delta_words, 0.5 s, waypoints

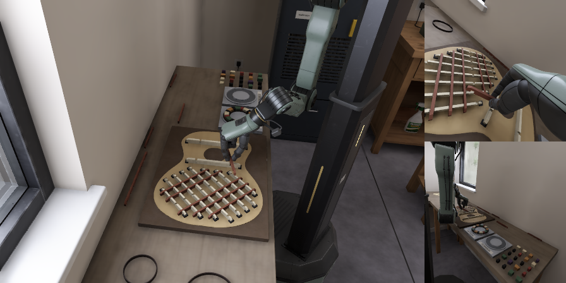R 105 777 913, -6 100 -1, -100 -6 -2, 0, tips 19 46 148, 22 66 150, 8 54 75, -14 51 68. Base. Camera 865, 3 61 79, 100 -5 0

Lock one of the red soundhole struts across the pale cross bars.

R right 14 down 19 away 80 tipaway 1 cw 15t501507497i501493498m500500500r500499501 B500500500
